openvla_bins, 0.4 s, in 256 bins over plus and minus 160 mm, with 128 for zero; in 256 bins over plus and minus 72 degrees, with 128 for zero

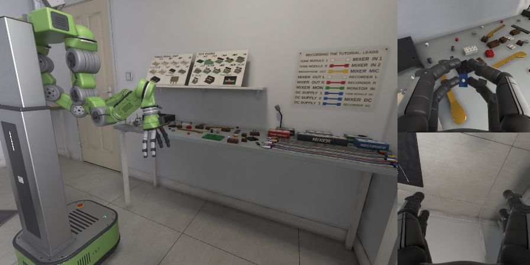R -177 72 794, 16 98 15, 23 -18 96, 126, tips 18 -74 147, 18 74 147, -18 74 147, -18 -74 147. L -309 -176 1428, 75 34 57, 53 22 -82, 10, tips 18 13 146, 18 -13 146, -18 -14 147, -18 13 147. Base. Camera 1107, 2 -97 -24

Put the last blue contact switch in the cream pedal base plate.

128 128 128 128 128 128 255 128 128 128 128 128 128 128 128 128 128 128 128 98 130 152 127 117 131 21 128 128 128 128 128 128 128 128 128 128 128 128 128 128 128
